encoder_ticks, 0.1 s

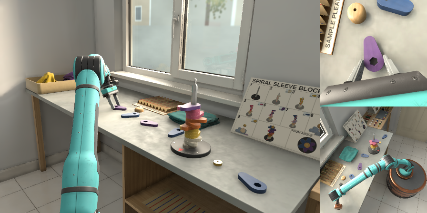R joints -55 39 65 -21 89 -57, 652 691 19, 17 -39 -91, -91 -42 0, 55. Base. Camera -186 -596 467, 66 70 -28, 73 -68 3
1427,2489,2789,1804,3063,1398,55,0,0,2048

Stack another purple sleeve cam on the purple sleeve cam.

1428,2482,2779,1805,3078,1391,49,0,0,2048
